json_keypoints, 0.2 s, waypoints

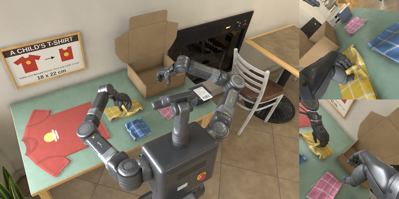R 518 -231 202, 0 0 -100, 97 26 0, 43, tips 15 18 124, 21 76 125, 4 76 125, -13 76 122, -28 78 109. L 593 -7 15, 0 -1 -100, 0 100 -1, 26, tips 15 -27 125, 21 -68 126, 4 -67 125, -13 -66 122, -28 -70 110. Base. Camera -365 417 1157, 60 -38 -71, -50 -87 4
{"right": {"points": [518.1, -231.0, 322.4, 488.0, -239.6, 202.4, 548.9, -223.1, 202.5], "thumb": [14.7, 17.9, 124.1], "index": [21.2, 75.8, 125.3], "middle": [4.1, 76.2, 125.2], "ring": [-12.7, 76.3, 122.0], "little": [-27.9, 78.4, 109.4]}, "left": {"points": [593.0, -6.1, 135.4, 592.9, 16.0, 15.3, 593.0, -29.6, 15.5], "thumb": [14.9, -27.2, 124.5], "index": [20.8, -68.3, 125.7], "middle": [3.9, -67.1, 125.5], "ring": [-12.8, -66.3, 121.7], "little": [-27.9, -70.4, 109.6]}, "base": [0.0, 0.0, 0.000]}

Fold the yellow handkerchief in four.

{"right": {"points": [518.2, -230.8, 322.5, 488.1, -239.5, 202.4, 549.0, -223.0, 202.5], "thumb": [14.8, 17.9, 124.1], "index": [21.2, 75.9, 125.3], "middle": [4.1, 75.9, 125.1], "ring": [-12.7, 76.4, 122.0], "little": [-27.8, 77.8, 109.4]}, "left": {"points": [592.9, -5.5, 132.2, 592.7, 12.8, 12.2, 592.8, -23.7, 12.2], "thumb": [14.9, -32.2, 124.5], "index": [20.8, -63.2, 125.8], "middle": [3.9, -62.1, 125.5], "ring": [-12.8, -61.3, 121.7], "little": [-27.9, -64.4, 109.6]}, "base": [-0.1, -0.1, 0.000]}
